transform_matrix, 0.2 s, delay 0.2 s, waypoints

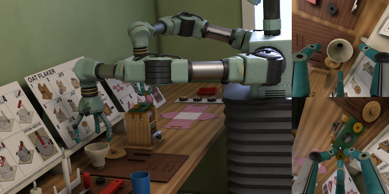R 534 4 216, 0 0 -100, 100 -8 0, 20, tips 0 -17 146, 15 9 146, -17 9 147. L 644 305 134, 0 0 -100, 76 65 0, 106, tips 0 62 147, 53 -31 147, -52 -30 147. Base. Camera 17 1798 670, 27 -93 -25, -96 -25 -9
right matrix: 0.080 0.997 -0.002 0.534 0.997 -0.080 0.000 0.004 -0.001 -0.001 -1.000 0.216; gripper: 0.020; thumb: 0.000 -0.017 0.146; index: 0.015 0.009 0.146; middle: -0.017 0.009 0.147
left matrix: -0.651 0.759 0.001 0.644 0.759 0.651 -0.004 0.305 -0.004 -0.002 -1.000 0.134; gripper: 0.106; thumb: 0.000 0.062 0.147; index: 0.053 -0.031 0.147; middle: -0.052 -0.030 0.147
base: 0.000 0.000 0.000

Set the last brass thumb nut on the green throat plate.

right matrix: 0.080 0.997 -0.002 0.533 0.997 -0.080 0.000 0.002 -0.001 -0.001 -1.000 0.215; gripper: 0.004; thumb: 0.000 -0.011 0.143; index: 0.006 0.004 0.142; middle: -0.006 0.004 0.142
left matrix: -0.650 0.760 0.000 0.644 0.760 0.650 -0.003 0.305 -0.003 -0.002 -1.000 0.134; middle: -0.053 -0.031 0.147
